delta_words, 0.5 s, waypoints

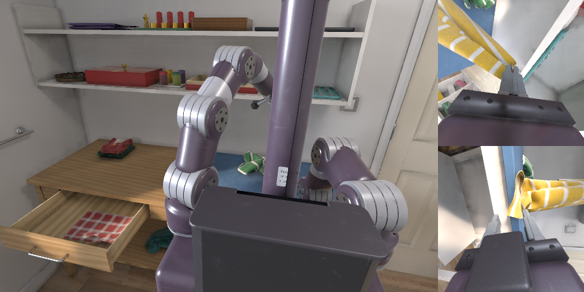R 282 745 814, -6 19 98, -2 -98 19, 50. L 280 283 1005, 46 51 73, -2 -81 58, 3. Base. Camera 1537, 0 42 91, 100 -1 0

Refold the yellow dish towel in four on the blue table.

R left 2 up 1 away 31 tipaway 1 close 3 L right 0 open 2 B500500500
